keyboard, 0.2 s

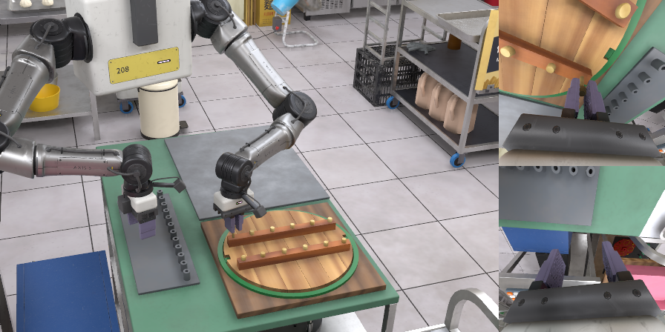R -249 951 1320, 0 100 0, 52 0 -85, 60. L -28 1040 1452, -1 100 0, -85 -1 -52, 11. Base. Camera 1982, 1 51 86, 100 -1 0

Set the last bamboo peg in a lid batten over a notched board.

L> f9 x11
